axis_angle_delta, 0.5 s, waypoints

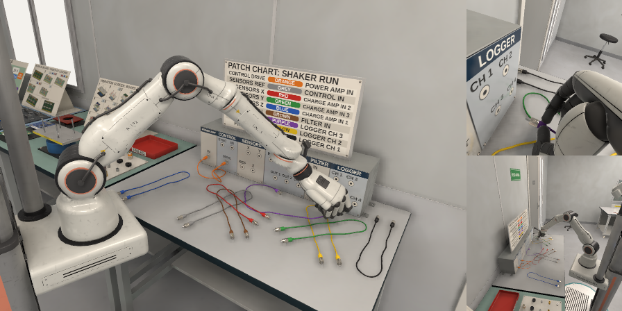R 790 -259 42, 36 9 -93, 31 -95 3, 0, tips 25 53 154, 26 81 156, 9 64 88, -14 61 79, -31 60 72. Base. Camera -87 -875 705, 54 74 -41, 82 -58 3

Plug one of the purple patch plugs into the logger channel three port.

position: 4.4 1.8 -0.1; rotation: -0.33 0.92 0.20 3.0; thumb: 0.2 1.1 -0.6; index: 0.2 -1.1 -0.6; middle: 0.0 -0.1 0.1; ring: 0.0 0.0 0.0; little: 0.1 -0.1 0.1
base: 0.0 0.0 0.0
